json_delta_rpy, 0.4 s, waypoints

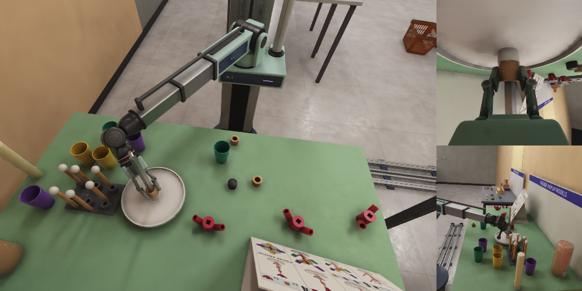R 834 -283 74, 43 54 -72, -77 63 1, 37. Base. Camera 1118 -15 815, -57 -6 -82, -13 99 2

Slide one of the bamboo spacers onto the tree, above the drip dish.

{"arm": {"position": {"x": 0.0, "y": 0.0, "z": 0.2}, "grip": 0.54}, "base": {"forward": 0.0, "left": 0.1, "turn_left": 0.0}}
